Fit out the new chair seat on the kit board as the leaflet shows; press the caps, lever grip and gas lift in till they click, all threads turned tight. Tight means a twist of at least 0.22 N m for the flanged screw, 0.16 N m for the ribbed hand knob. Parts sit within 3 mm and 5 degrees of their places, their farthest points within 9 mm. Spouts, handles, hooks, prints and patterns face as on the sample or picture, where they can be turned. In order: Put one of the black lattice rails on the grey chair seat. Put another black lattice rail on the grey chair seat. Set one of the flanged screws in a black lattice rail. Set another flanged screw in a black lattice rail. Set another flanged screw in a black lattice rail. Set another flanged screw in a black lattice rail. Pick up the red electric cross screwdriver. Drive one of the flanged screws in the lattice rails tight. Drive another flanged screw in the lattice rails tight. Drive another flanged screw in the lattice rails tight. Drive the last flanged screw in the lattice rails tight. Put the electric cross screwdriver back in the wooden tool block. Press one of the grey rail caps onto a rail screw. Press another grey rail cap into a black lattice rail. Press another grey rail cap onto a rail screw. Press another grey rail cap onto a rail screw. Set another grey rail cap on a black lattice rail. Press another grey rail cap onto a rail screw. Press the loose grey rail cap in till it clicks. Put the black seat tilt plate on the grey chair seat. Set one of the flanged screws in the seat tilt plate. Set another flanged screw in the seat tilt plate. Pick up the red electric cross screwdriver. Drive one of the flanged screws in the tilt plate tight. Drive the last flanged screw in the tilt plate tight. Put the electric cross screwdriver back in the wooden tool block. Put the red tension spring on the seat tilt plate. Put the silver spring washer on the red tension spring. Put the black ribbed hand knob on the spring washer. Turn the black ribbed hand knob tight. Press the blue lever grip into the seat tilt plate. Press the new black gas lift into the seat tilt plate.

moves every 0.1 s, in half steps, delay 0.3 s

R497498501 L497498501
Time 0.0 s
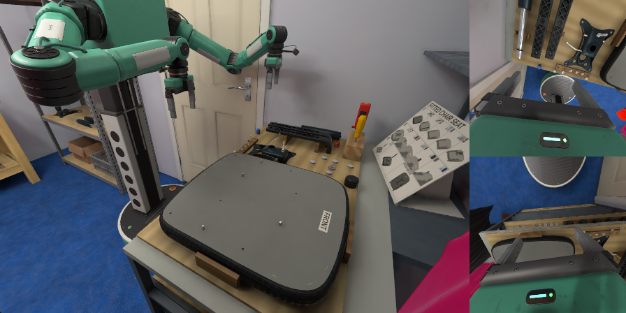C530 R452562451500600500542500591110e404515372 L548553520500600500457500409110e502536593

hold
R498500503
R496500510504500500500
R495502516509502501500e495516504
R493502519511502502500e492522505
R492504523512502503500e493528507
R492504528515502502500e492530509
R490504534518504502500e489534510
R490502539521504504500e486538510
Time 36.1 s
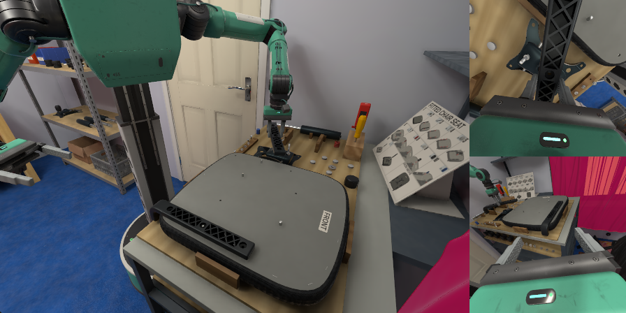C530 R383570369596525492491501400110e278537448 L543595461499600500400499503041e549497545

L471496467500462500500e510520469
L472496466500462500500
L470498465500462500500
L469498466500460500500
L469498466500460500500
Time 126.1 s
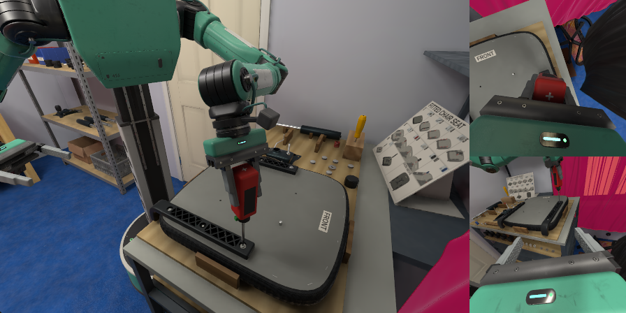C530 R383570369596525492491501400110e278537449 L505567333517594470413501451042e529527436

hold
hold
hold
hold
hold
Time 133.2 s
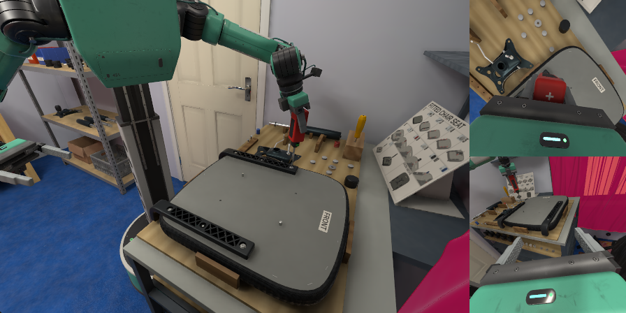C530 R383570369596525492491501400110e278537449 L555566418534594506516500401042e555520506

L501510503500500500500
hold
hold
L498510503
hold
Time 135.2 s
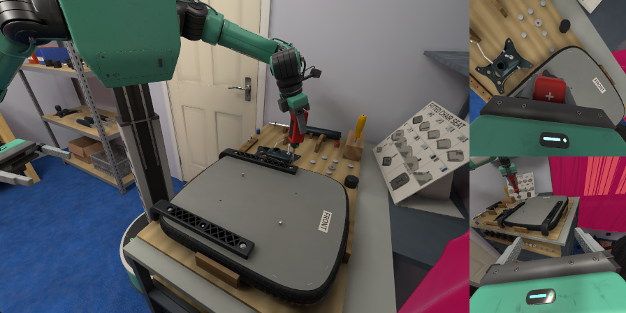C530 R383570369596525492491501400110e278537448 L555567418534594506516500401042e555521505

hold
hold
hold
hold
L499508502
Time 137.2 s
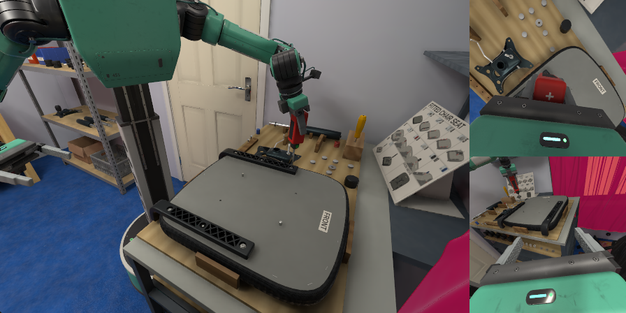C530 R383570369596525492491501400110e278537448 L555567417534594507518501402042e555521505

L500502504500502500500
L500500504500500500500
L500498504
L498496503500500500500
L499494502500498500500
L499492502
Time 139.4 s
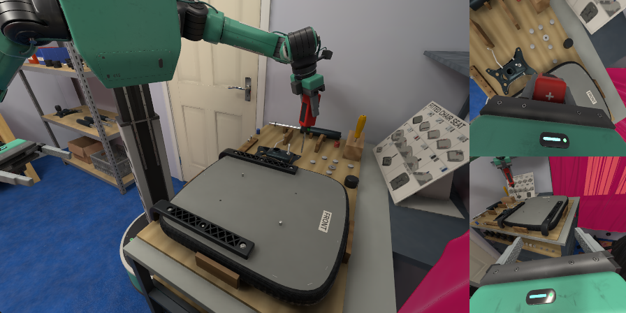C530 R383570369596525492491501400110e278537449 L567554426533594511529501404042e557513512

L576458560500482500500
L576458560501482498500
L576458560499482497500
L576458560499482497500
L576458560500482500500
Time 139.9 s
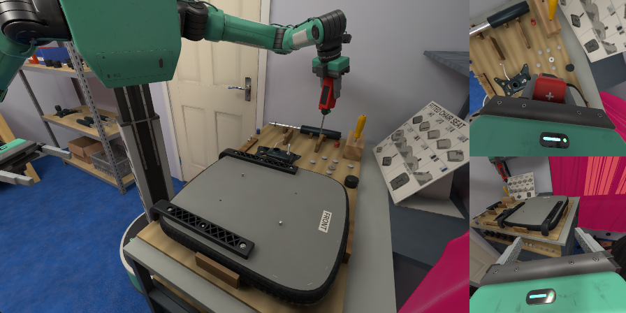C530 R383570369596525492491501400110e278537449 L587544442530594516545501410042e556505524

L576460560500480500500e500478512
L577460561501480498500e500480507
L577462561501482498500e501486503
L577470561501482498500e502490497
L577476561501480498500
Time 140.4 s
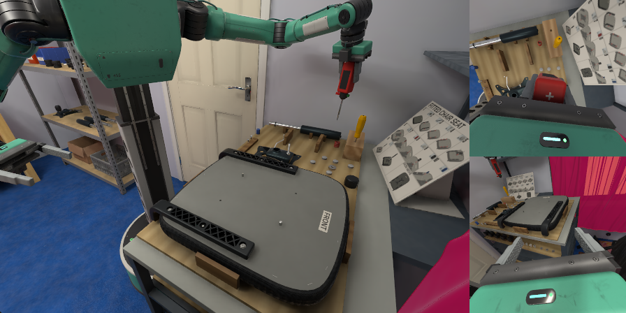C530 R383570369596525492491501400110e278537449 L608534458527594521559501420042e556499530

L580484560501480498500
L580492560500480500500
L579508559499482497500
L577524558499482497500
L567544552501484498500
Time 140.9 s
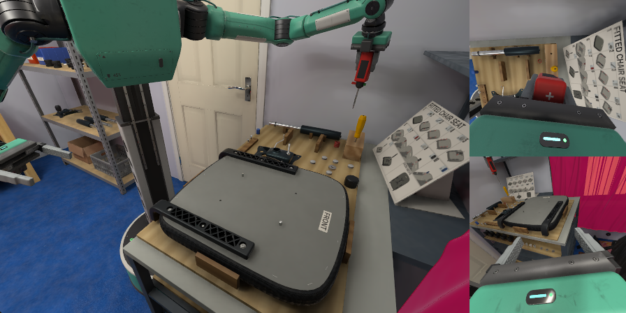C530 R383570369596525492491501400110e278537449 L630529474523594526573501431042e556497529

L557562545501486498500
L542580531501490498500
L528590523501494498500
L515596514501496498500e501528477
L506594506e497530482
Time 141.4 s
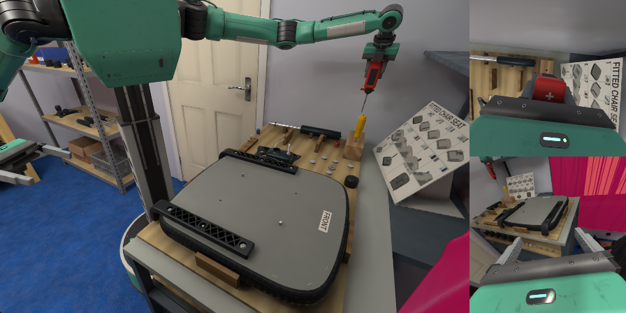C530 R383570369596525492491501400110e278537449 L649541488519594529582501443042e558499520

L500570500e498524485
L497540498
L496512500
hold
hold
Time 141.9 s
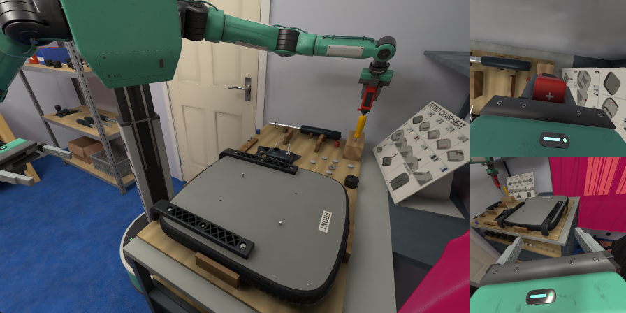C530 R383570369596525492491501400110e278537449 L653564491518594529584501445042e558506515

hold
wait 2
L496494500
L494492498
hold
hold
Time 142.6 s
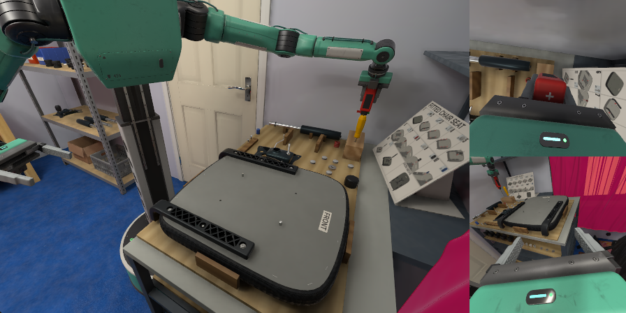C530 R383570369596525492491501400110e278537449 L653565491518594529584501445042e558507514

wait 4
L496502500
L496512500500502500500
L496518500
L497522501
L497530501
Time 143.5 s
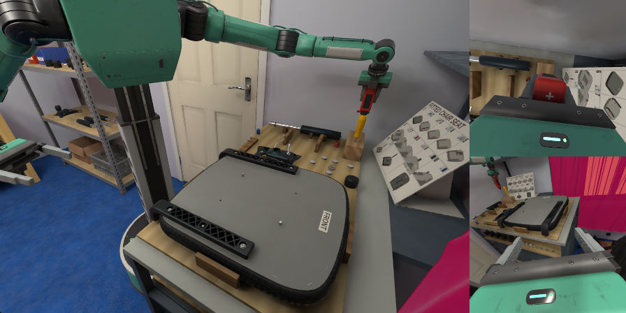C530 R383570369596525492491501400110e278537449 L652565490518594529584501445042e558507515

L496540500
L496550500
L496554500
L498542499
L497524501
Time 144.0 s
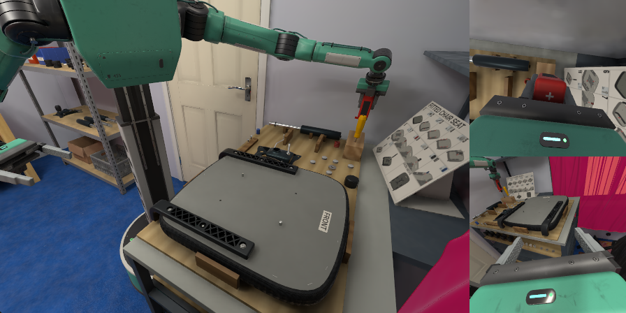C530 R383570369596525492491501400110e278537449 L652574490518594529583501445042e558511512

L496508500
hold
hold
hold
L498498499500500500512
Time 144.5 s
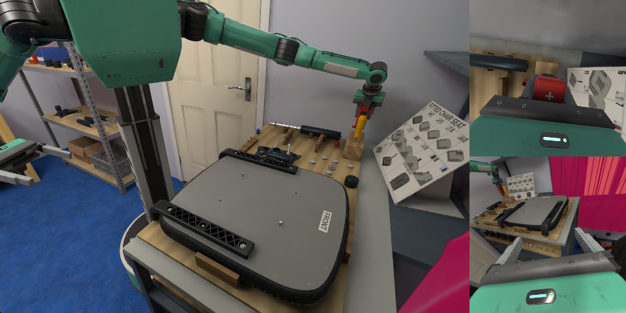C530 R383570369596525492491501400110e278537449 L652584490518594529583501445042e557515508

hold
L497498501
hold
L497492501
L497472501
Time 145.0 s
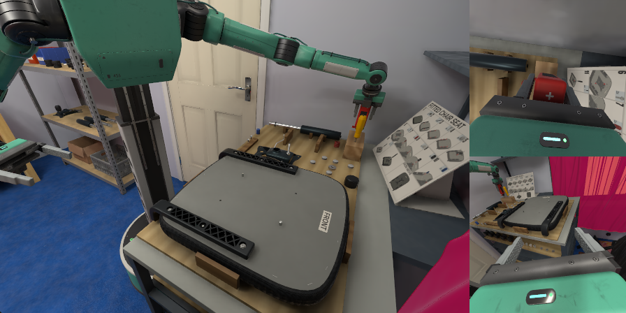C530 R383570369596525492491501400110e278537449 L652585490518594529583501445054e557515508

L497448501
L496428502
L496420500500502500500
L485426493497506501500e500470538
L470442483495514504500e499470547
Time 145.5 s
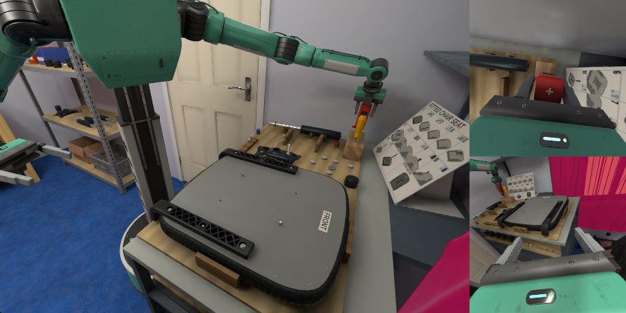C530 R383570369596525492491501400110e278537449 L652581490518594529583501445054e557513511

L451468473491522506500e490484560
L438492463489530510500e486490560
L429508460489534510500
L427516458490534512500
L425520457490534512500
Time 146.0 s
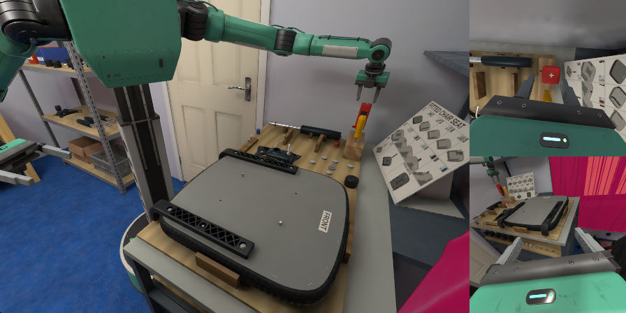C530 R383570369596525492491501400110e278537449 L647564487519595524578501437054e557506522

L426522456490534512500
L425526457491534514500
L425532457491534514500
L428544461493534515500
L429558462493534515500
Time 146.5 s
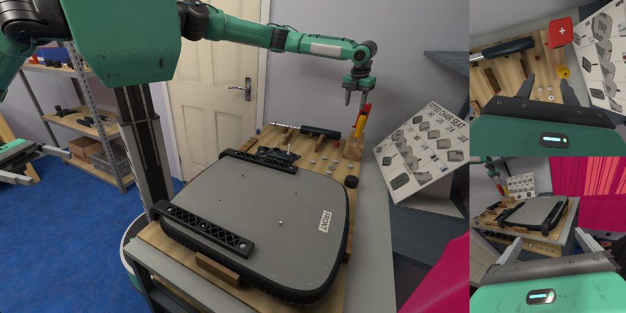C530 R383570369596525492491501400110e278537448 L628568476515598510555500416054e553504534

L437574465494530513500
L447586471496524510500
L461594480497518508500
L469598485498512506500
L479600492500508504500e497544472
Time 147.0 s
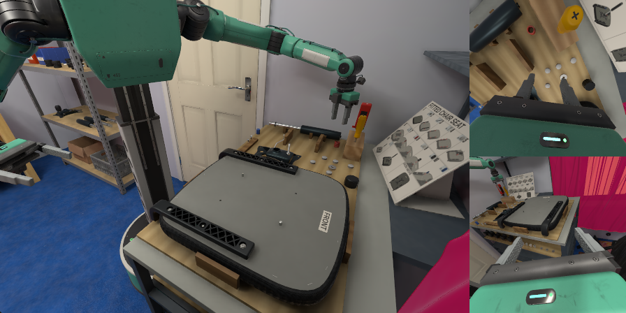C530 R383570369596525492491501400110e278537448 L610582466505600501527500404054e551507536

L488594497e497540472
L496568500
L497538501
L497514501
hold
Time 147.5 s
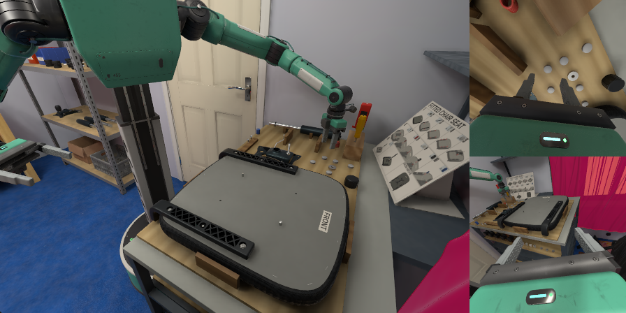C530 R383570369596525492491501400110e278537448 L604608462499600500516500401054e551518530

hold
hold
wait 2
L501498503
hold
hold
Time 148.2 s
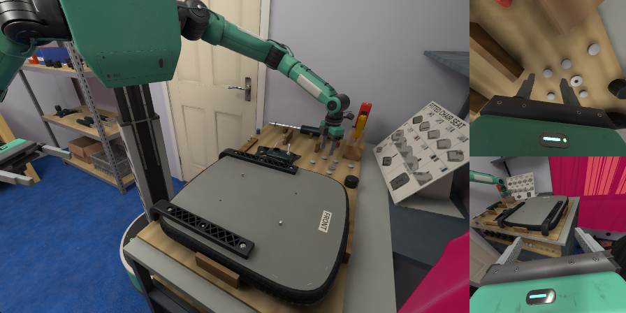C530 R383570369596525492491501400110e278537448 L603614461499600500516500401054e550521528

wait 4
L498496499500500500483
hold
hold
hold
L497504501
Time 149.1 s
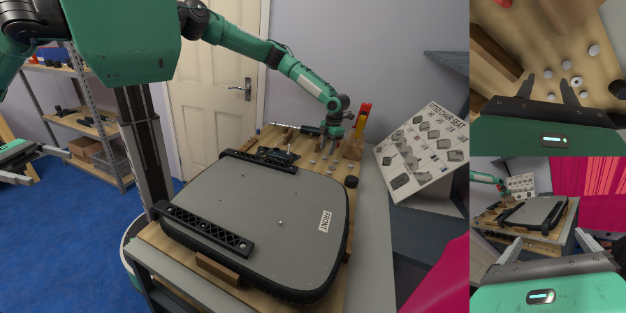C530 R383570369596525492491501400110e278537448 L604614462499600500516500401045e550521528

L496516500
L496528500
L496532500
L497530501
L499522502
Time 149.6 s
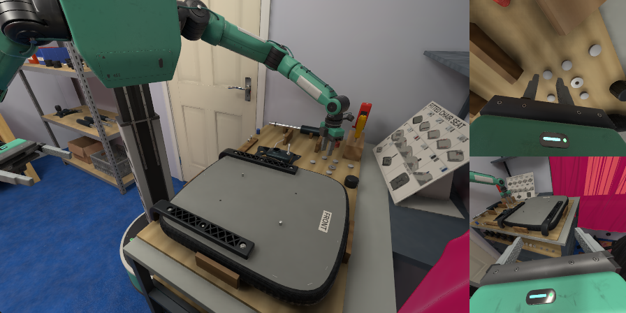C530 R383570369596525492491501400110e278537448 L604616461499600500516500401037e550522527

L499514502
L497504501
hold
hold
hold
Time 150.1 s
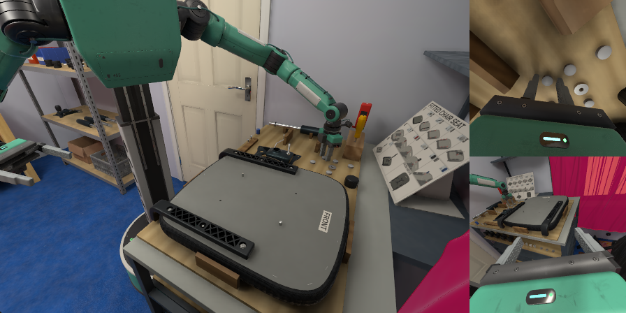C530 R383570369596525492491501400110e278537448 L604623461499600500516500401037e549526525

L499498502500500500463
hold
hold
L497496501
L497492501
L497486501
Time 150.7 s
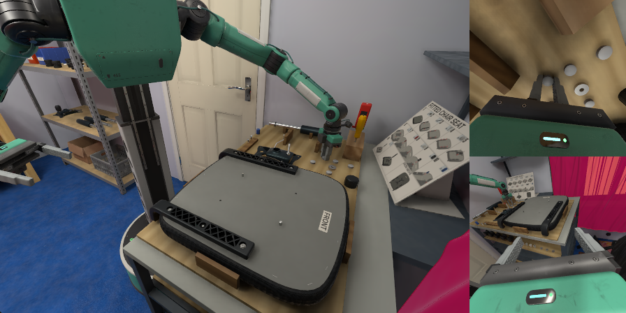C530 R383570369596525492491501400110e278537448 L604623461499600500516500401021e549526525

L493462500
L485426498
L467406496
L444410495
L423426491
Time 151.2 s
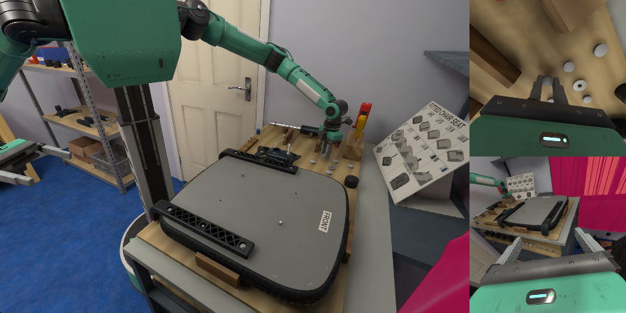C530 R383570369596525492491501400110e278537448 L603618461499600500516500401021e550524526

L409442487
L400458486
L394470487
L392480488
L390488487
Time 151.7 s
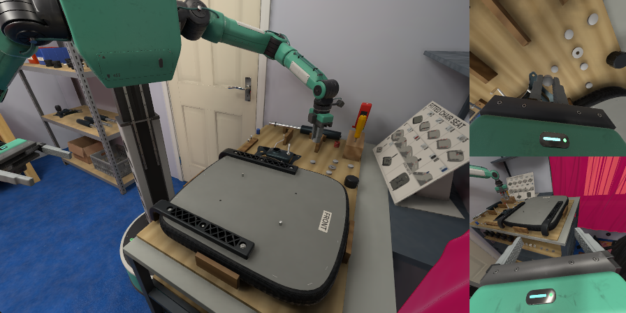C530 R383570369596525492491501400110e278537449 L585598459500600500516500401021e550511538

L390494487500502500500e500492504
L389494484
L389494484
L390496487
L392496488
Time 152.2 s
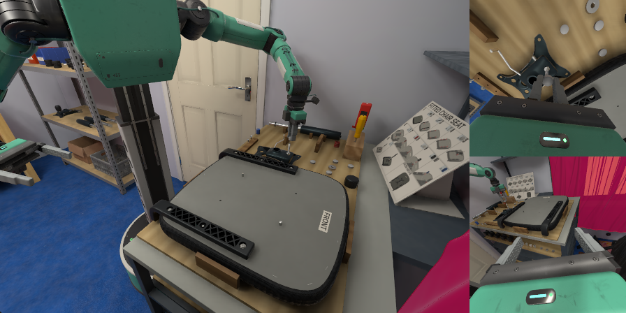C530 R383570369596525492491501400110e278537448 L557594456501600500516500401021e549507542

L390496487499500502500
L390496487
L390496487
L394496487
L400496486
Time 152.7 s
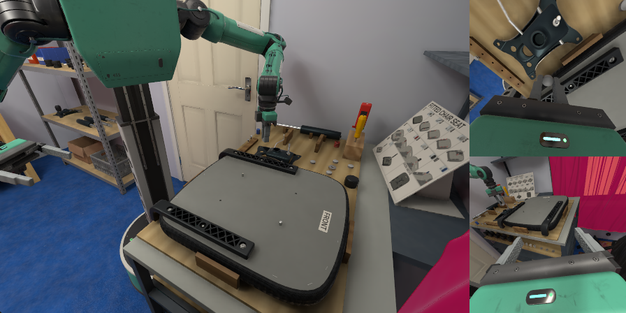C530 R383570369596525492491501400110e278537448 L529593452500600500516500401021e548512540

L415506489e491554461
L436520493
L462528497
L483530501
L496522502
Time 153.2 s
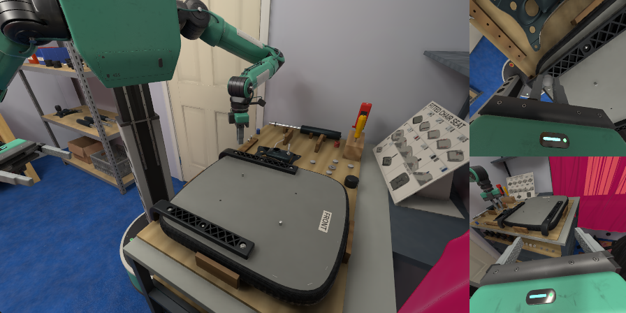C530 R383570369596525492491501400110e278537448 L504594448500600499516499401021e547527531

hold
hold
hold
hold
L499500502
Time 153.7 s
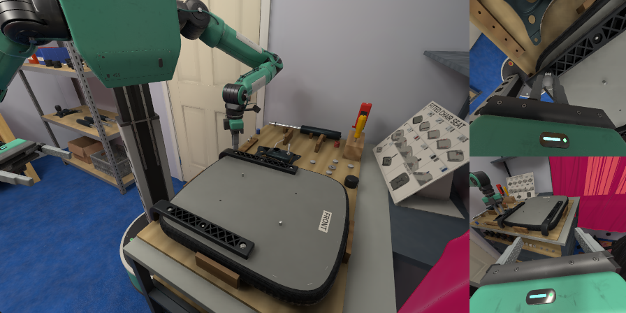C530 R383570369596525492491501400110e278537448 L501599448500600499516499401021e545532529

hold
L501500503
hold
L500500500
hold
hold
L499498502
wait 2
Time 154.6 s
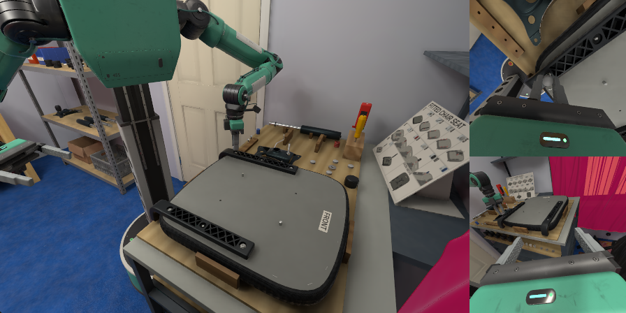C530 R383570369596525492491501400110e278537448 L501599448500600499516499401021e545532529

L497508501
L497516501
L497522501
L499522502
L499522502
L499522502
L497522501
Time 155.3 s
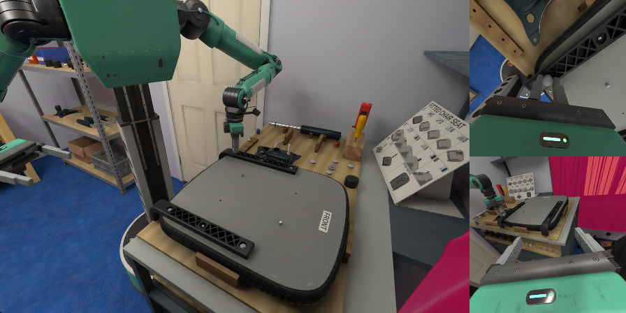C530 R383570369596525492491501400110e278537448 L501603447500600500516500401021e544533529

hold
hold
L499516502
L499510502
L499504502
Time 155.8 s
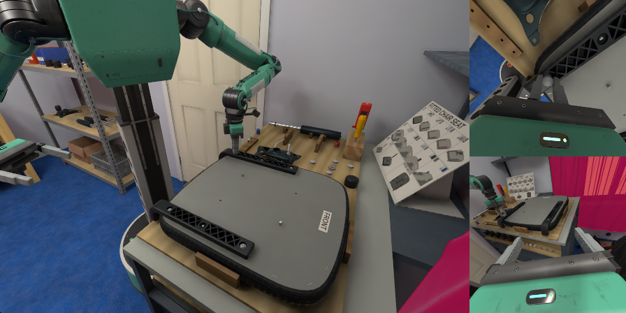C530 R383570369596525492491501400110e278537448 L501603447501600499516499401021e543534529

L499500502
L499498502
L499496502
hold
hold
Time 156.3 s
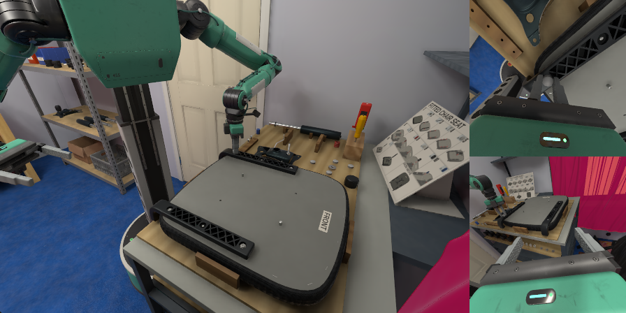C530 R383570369596525492491501400110e278537448 L501603447500600499516499401021e544534529

L499496502500500500516
hold
L499496502
hold
L499492502
L499482502
L508472503
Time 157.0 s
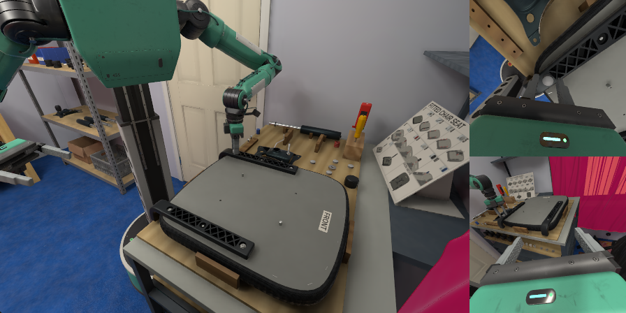C530 R383570369596525492491501400110e278537448 L501603447500600500516500401037e544534529

L524466503
L550470503
L578482507
L597490507
L606494508
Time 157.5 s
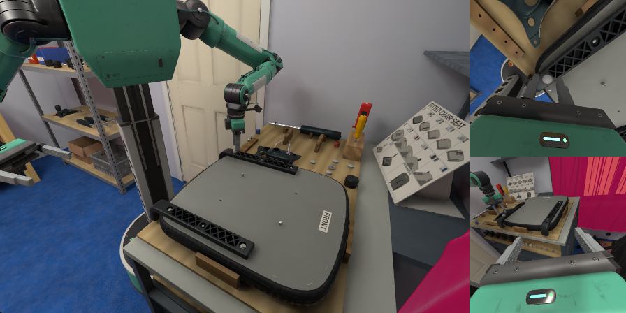C530 R383570369596525492491501400110e278537448 L503598448500600499516499401037e545531530

L609496507
L611496509
L611494509
L611494509
L608494509e507474504
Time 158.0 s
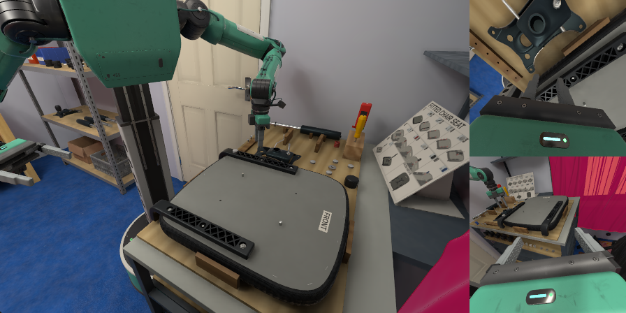C530 R383570369596525492491501400110e278537448 L528595449500600500516500401037e548517537

L609494507
L609498507
L608504509
L603518509
L597534507
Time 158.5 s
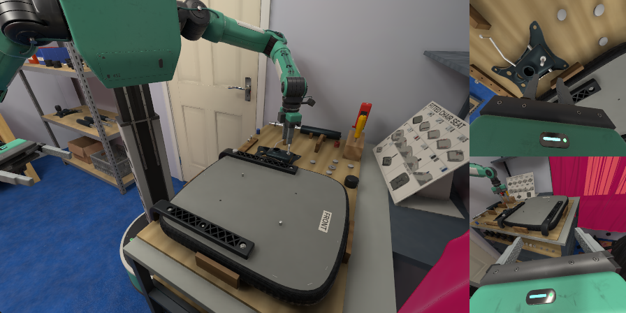C530 R383570369596525492491501400110e278537448 L554594451499600500516500401037e549510539

L578556504
L552576504
L527574503
L508552503
L497526501
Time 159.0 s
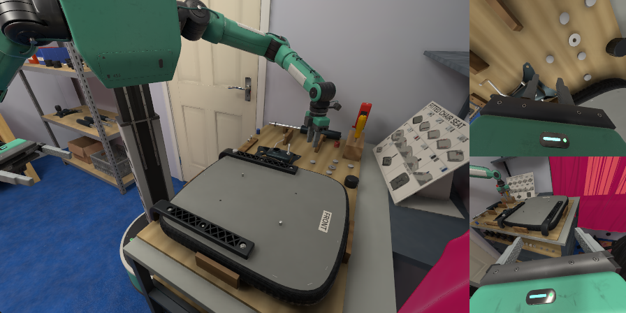C530 R383570369596525492491501400110e278537448 L584602453499600500516500401037e550515534

L494508501
hold
hold
hold
hold
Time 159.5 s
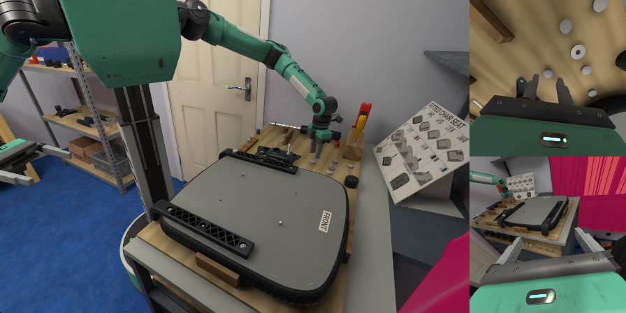C530 R383570369596525492491501400110e278537448 L587614453499600500516500401037e549521530

hold
L497498501
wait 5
L498510499
L499524497
L498532499
L499530502
L496526502
L499520502
